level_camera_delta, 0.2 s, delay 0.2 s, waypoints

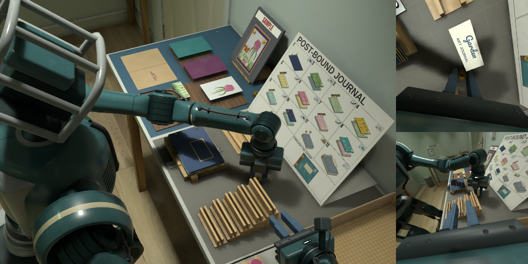R 182 838 558, -37 30 88, 92 -4 40, 18. L 174 1008 811, 0 100 2, 98 0 -20, 20. Base. Camera 1021, 0 71 70, 100 0 0

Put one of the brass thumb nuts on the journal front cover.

R499501501 L500500500500500500480 B500500500
